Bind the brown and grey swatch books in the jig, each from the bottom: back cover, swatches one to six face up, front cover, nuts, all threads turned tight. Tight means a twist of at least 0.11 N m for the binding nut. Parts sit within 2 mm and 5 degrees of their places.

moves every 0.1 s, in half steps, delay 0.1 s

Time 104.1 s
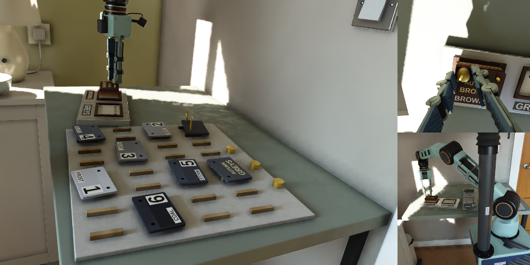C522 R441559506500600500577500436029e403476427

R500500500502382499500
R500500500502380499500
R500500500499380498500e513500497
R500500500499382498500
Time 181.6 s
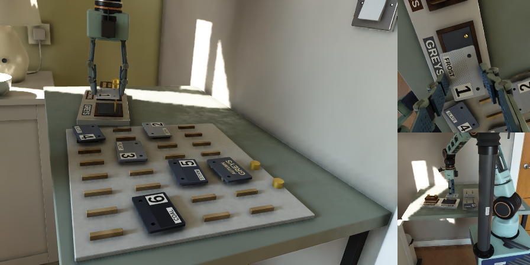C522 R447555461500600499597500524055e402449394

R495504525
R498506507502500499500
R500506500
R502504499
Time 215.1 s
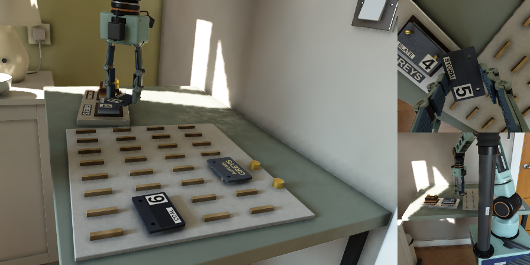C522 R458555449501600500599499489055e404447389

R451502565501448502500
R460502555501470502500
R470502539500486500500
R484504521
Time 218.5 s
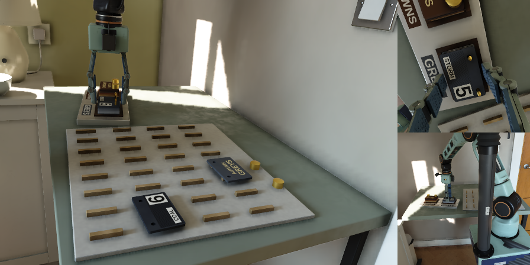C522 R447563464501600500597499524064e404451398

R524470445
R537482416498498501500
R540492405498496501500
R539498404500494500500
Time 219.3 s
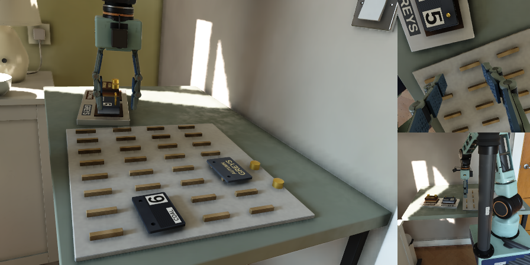C522 R461556432500600501596500529064e404443378

R542500404499494498500
R542502404498492501500
R542502404498492501500
R542500404499494498500
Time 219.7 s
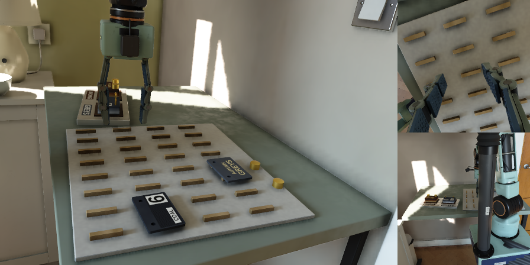C522 R469556410500600501594500534064e404441370

R542500404499494498500
R542500404499494498500
R543500403498494501500
R543500403498494501500
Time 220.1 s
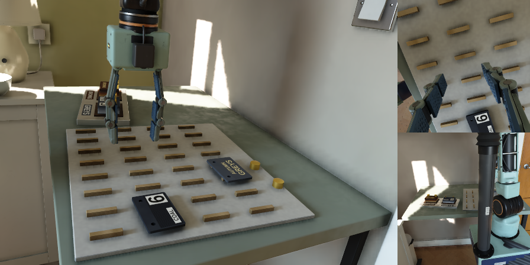C522 R480556386500600501592500539064e407441365

R543504406499494498500e524506506
R542508407499494498500
R542512410499494498500
R538520415
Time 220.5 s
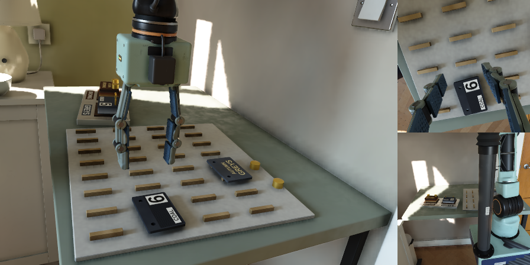C522 R489557365499600501590500543064e414443366

R526528441
R514526470
R505514490
hold
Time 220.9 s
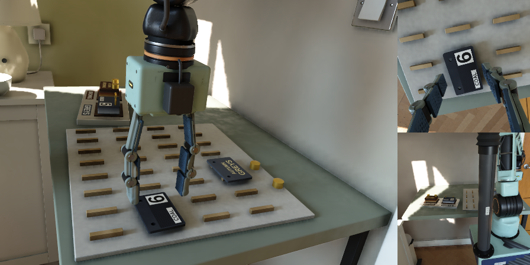C522 R493563353499600500590500544064e420445367

R500500500
hold
R500506500
R498516501
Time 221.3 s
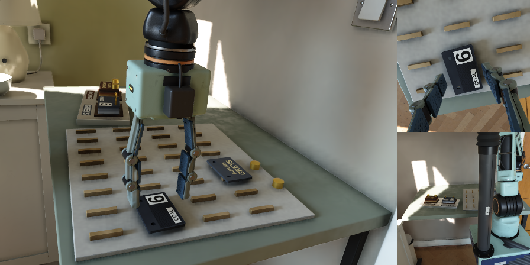C522 R493563353500600500590500544064e420445367

R499526498499498498500
R499526498
R500518500500500500485
hold
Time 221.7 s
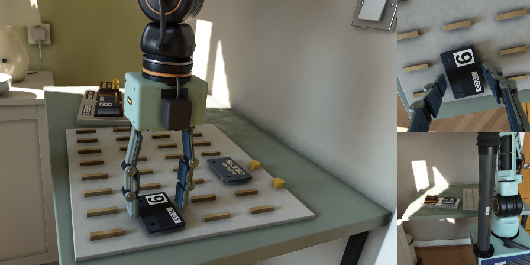C522 R493568353500600499589500545064e423446368

hold
hold
hold
R500502500500500500493
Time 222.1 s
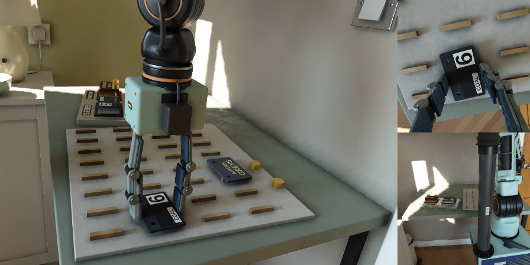C522 R493568353500600500590500544055e423446368

R498494501500500500504
R497474503500502500500
R493454514500508500500
R483440538500522500500
R472444563498540501500
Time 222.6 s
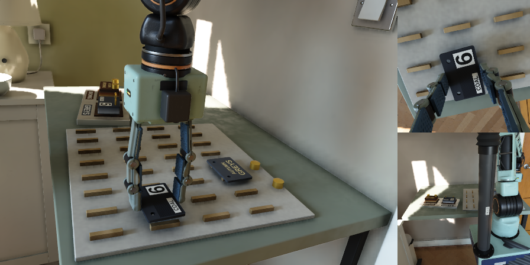C522 R493563355501600500591500542055e419444367

R463464584500562503500
R460486595500580503500
R457496597500594503500
R457500597501600502500
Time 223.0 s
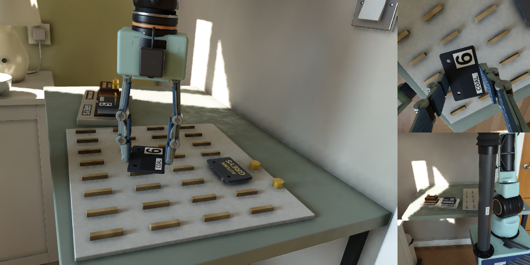C522 R486555372500600499600500499055e408441366

R458502596501600502500
R457500597501602502500
R458500596501602502500e485502523
R458500599501602502500
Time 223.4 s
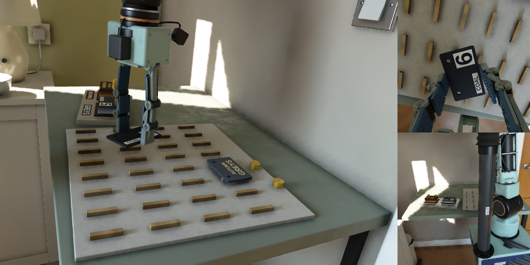C522 R475555396500600499566499424055e403441369

R458500599501602502500
R458500596500602500500
R458500596500600500500
R458500596501600502500
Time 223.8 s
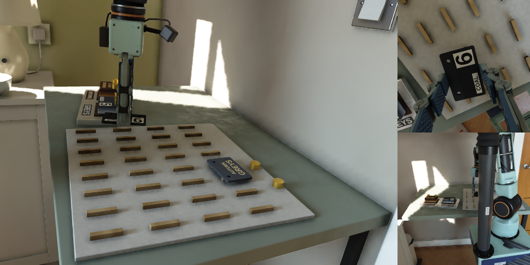C522 R467555415500600499504499400055e401442374

R459498597501602502500e481512552
R458500599500602500500
R458500599500598500500
R459500597500590500500
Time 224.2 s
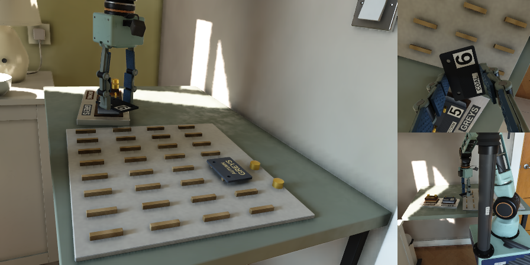C522 R458555437500600500434500425055e398445386

R459500597500572500500
R463502589502552499500
R472502566502530499500
R484504540503514500500
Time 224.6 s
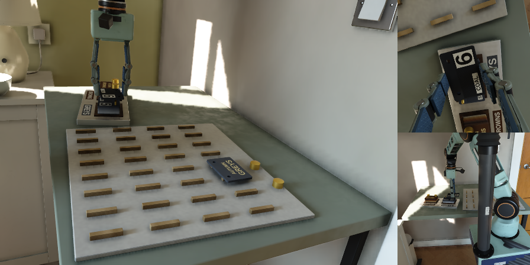C522 R449555458501600499405500470055e393450399

R493506519
R498506504
R499504498
R500504500
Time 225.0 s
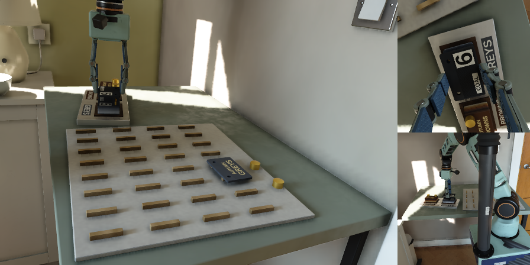C522 R447556464501600500403501476055e392452402

hold
R500502500
hold
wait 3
R500504500502500499500
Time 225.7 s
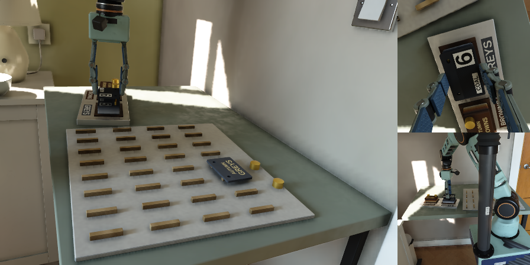C522 R447557464501600501403501476055e392452402

R500506500504500499500
R500508500
R502510499
R501512502
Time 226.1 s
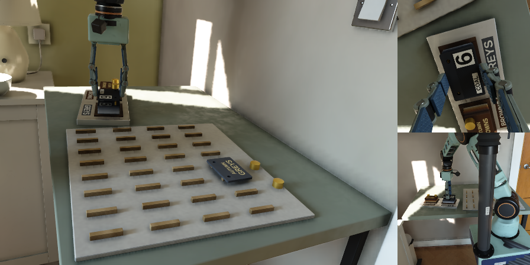C522 R447558464501600502403502476055e392452402

R500512500
R500512500
R500512500497500500500
R500512500496500501500
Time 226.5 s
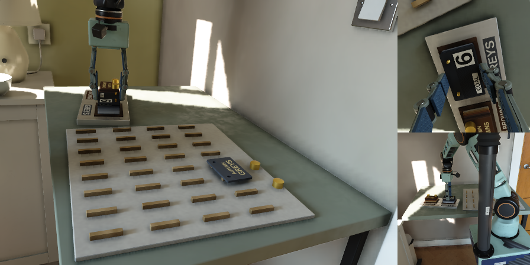C522 R447561464501600502403501476055e392453403

R500510500
hold
R500502500500500500500
hold
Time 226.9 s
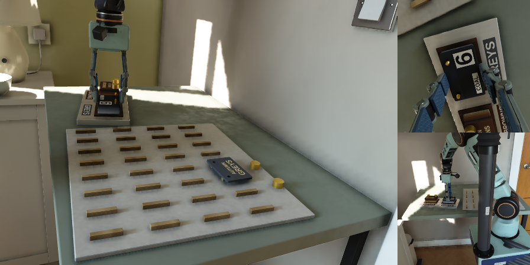C522 R447562464501600500403501476055e392454405

hold
R500502500500500500510
R500502500500500500509
hold
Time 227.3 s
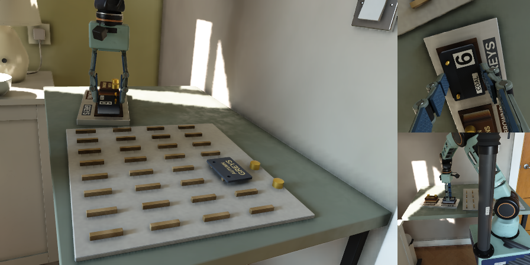C522 R447562464501600500403501476060e392454405

hold
R502494499
R503478497
R514466488
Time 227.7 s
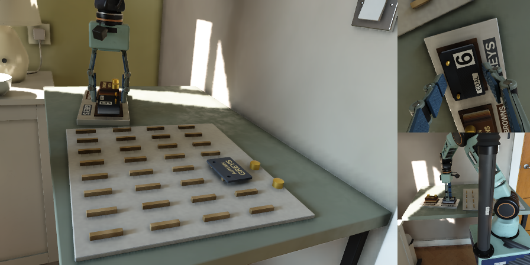C522 R447560464501600500403501476064e392453404

R540468466
R563480444500498500500
R574492432501496502500e527494485
R577498430500494500500e529498488
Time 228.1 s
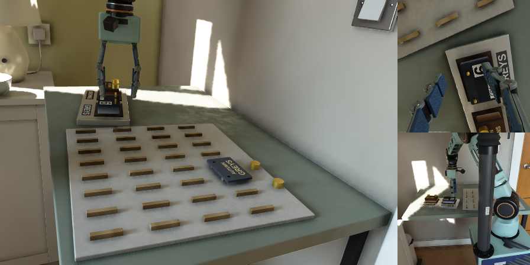C522 R457555455501600500403501475064e395451400

R577500433500494500500e533498490
R577500433500494500500
R578500431500494500500
R578500431499494498500
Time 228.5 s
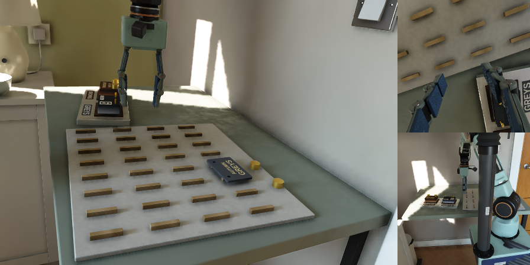C522 R476555437500600501405500470064e405451397

R577500433499494498500
R577500433499492498500
R578500431500492500500
R575500431500494500500
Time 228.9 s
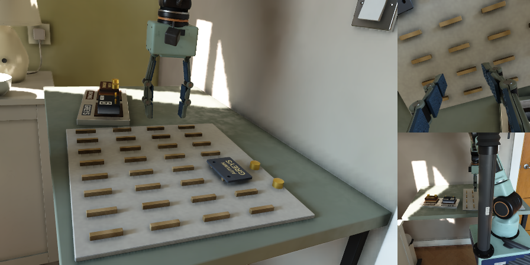C522 R491555424500600500406500465064e412452397

R577500433499494498500
R578500431500494497500
R578504431500494497500
R577508433500494500500
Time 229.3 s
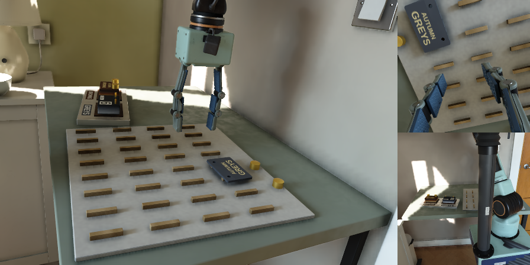C522 R509556406500600500408500460064e426457395

R575516434500494500500
R567524440500496497500
R544530460
R524530479499498498500
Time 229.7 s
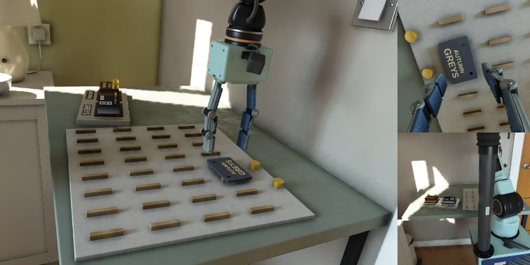C522 R522560394500600500409500458064e437462393

R510516494
R502504499
hold
hold
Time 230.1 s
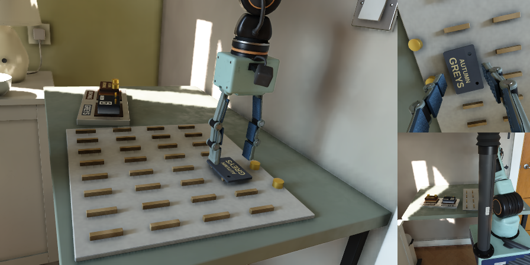C522 R524563393500600500410500457064e440464392

R500514500
R498528501499500498500
R498530501
R498522501500500500485
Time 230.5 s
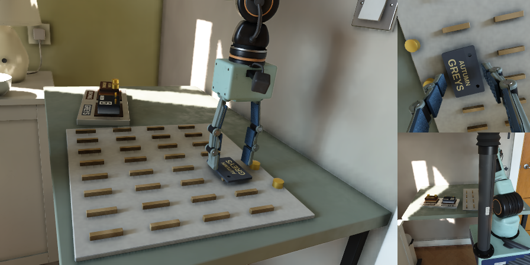C522 R524567393500600499410500457064e441465393

R500512500500500500500
hold
hold
hold
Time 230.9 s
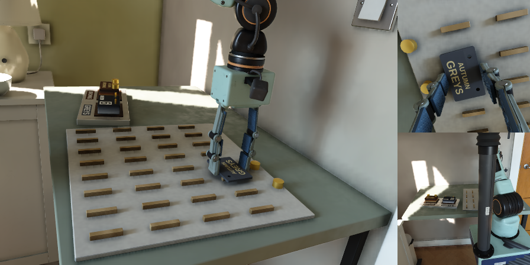C522 R524569393500600499410500457055e441466394

hold
R500496500500500500493
R498480501500498500504
R494460505500496500500
R477444519500482500500e467476499
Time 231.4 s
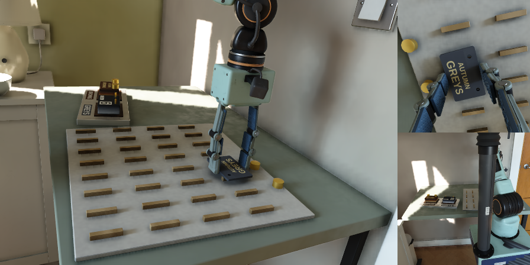C522 R524567393500600499410500456055e441465393

R457438539500464500500
R437454556498442501500
R427478565498424501500
R423494567500412500500
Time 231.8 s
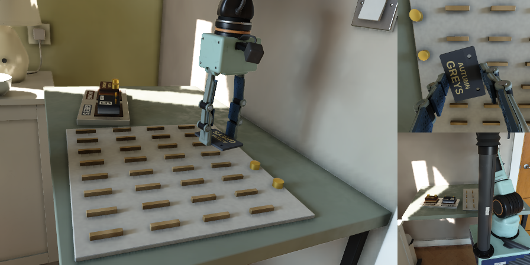C522 R515555401501600499425500434055e431458392

R422498569501406502500
R422500569500404503500
R422500572498402501500
R422500569500404500500
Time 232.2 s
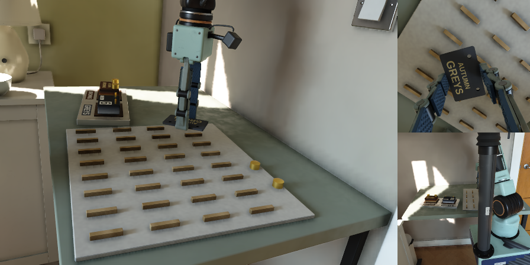C522 R499555417501600500485500401055e421451389

R422500569501404502500
R422500569501404502500
R422500569501404502500
R423500570500404500500
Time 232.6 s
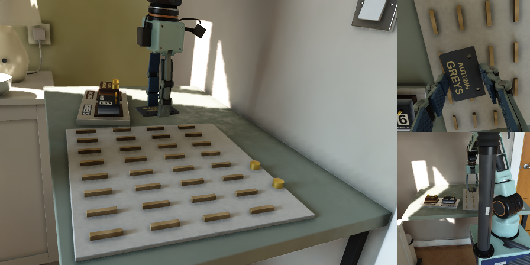C522 R481555432501600500556499417055e414448386

R423500570500404500500
R423500567501406502500
R425500566501410502500
R425500569500424500500
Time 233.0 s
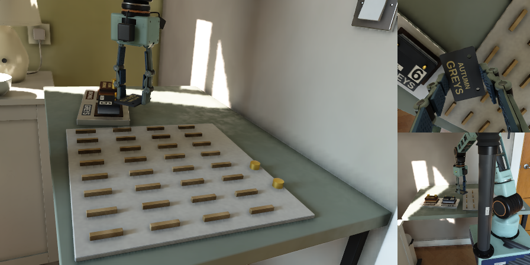C522 R465555448501600500597499476055e411447387

R426502568500440500500e485506526
R442502552501464502500
R459504535501482502500
R481504518
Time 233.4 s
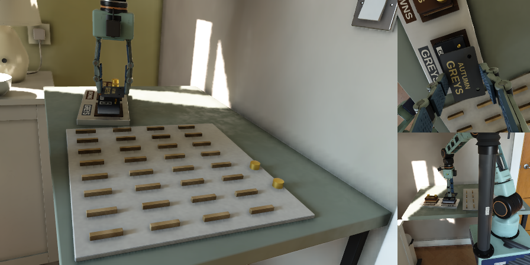C522 R449555462501600500598499521055e408449392

R495506507
R500506500
R502506499500500500500
hold
